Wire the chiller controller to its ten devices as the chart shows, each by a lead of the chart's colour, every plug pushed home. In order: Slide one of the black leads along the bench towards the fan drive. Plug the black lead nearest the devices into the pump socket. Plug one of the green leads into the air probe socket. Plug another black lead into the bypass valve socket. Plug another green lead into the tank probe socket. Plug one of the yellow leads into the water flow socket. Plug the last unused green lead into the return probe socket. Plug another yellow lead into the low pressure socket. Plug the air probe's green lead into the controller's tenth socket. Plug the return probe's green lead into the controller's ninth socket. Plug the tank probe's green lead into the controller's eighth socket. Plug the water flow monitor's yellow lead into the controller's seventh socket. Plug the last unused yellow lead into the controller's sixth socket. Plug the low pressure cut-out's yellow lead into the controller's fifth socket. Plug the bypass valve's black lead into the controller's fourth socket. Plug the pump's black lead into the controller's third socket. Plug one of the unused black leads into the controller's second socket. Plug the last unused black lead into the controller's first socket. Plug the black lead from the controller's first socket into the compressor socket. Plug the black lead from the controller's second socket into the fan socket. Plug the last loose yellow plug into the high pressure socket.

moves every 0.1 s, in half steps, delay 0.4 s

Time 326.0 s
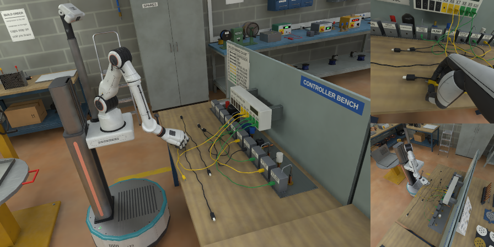C528 R471732603507590543599499486003t525548655i525584656m509562606r486557594l470555585e408578591

Rt500504498i500496499m500500499l501500499
R497504500t501512493i502489494m500500496r500501497l501501497
Rt503519489i504482489m500499495r500500496l501501496
R498502501t503520489i504480489m500500495r500500496
Rm500500495r500500496l501501496
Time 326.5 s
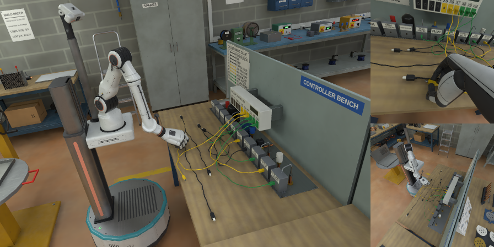C528 R471732603507590543599499486000t525552656i525583657m509561606r486557594l470555585e408578591

Rm500500495r500500496
Rm500500496r500501496l500501497
Rm500500496r500501496l500500497
R498494501m500500496r500501496l500501497
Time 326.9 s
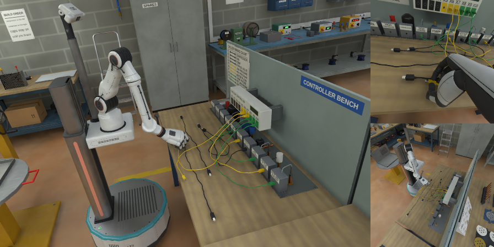C528 R471733603507590543599499486000t525553654i528582656m509561600r486557590l470556581e408578590

R498484501m500500496r500501496l500501497
R500472500499502498500
R501460502499504496500m500502498r499501497l500501497
R506450500499506493500
